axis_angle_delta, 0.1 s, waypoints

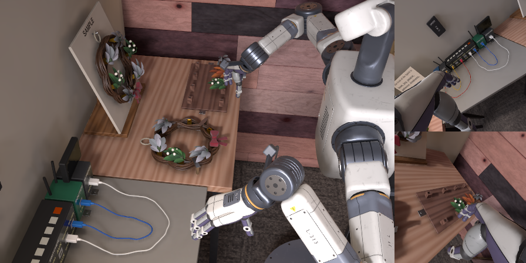R 396 -376 104, 2 2 -100, 47 -88 -1, 67, tips 15 6 124, 24 88 125, 6 88 125, -10 40 66, -21 39 59. L 381 402 284, 0 0 -100, -100 0 0, 96, tips 15 12 123, 21 -106 124, 4 -106 125, -13 -107 122, -28 -104 102. Base. Camera 371 1054 1141, 8 -75 -66, -99 -12 1

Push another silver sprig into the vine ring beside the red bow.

right position: -0.3 -6.1 0.0; rotation: -0.02 0.02 -1.00 18.0; gripper: 6.8; thumb: 0.0 0.0 0.0; index: 0.0 0.0 0.0; middle: 0.0 0.0 0.0; ring: 0.0 0.0 -0.1; little: 0.0 0.0 -0.1
left position: 0.0 -0.1 0.0; rotation: 0.81 0.59 0.02 0.1
